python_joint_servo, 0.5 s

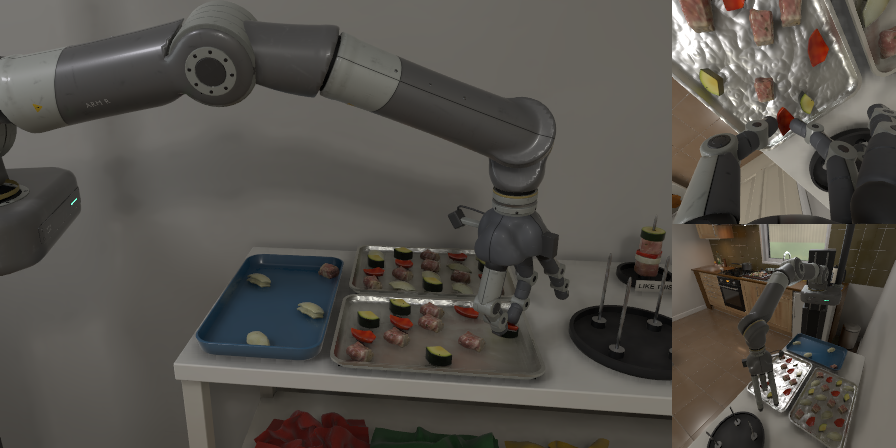R joints 18 71 20 43 -39 77 -61, 821 -126 63, 7 5 -100, 82 56 8, 15, tips 0 -20 176, 30 112 167, 0 18 178, -30 111 167. Torso joints 850. Base. Camera 455 -827 491, 14 93 -35, 99 -15 -1
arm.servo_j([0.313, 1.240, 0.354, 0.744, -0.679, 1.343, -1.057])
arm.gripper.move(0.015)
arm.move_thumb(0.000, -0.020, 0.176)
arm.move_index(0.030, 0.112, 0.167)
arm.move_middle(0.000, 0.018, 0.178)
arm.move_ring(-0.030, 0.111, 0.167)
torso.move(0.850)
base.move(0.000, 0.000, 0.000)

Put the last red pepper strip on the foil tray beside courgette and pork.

arm.servo_j([0.302, 1.300, 0.348, 0.692, -0.676, 1.323, -1.052])
arm.gripper.move(0.000)
arm.move_thumb(0.000, -0.017, 0.175)
arm.move_middle(0.000, 0.013, 0.176)
arm.move_ring(-0.030, 0.112, 0.167)
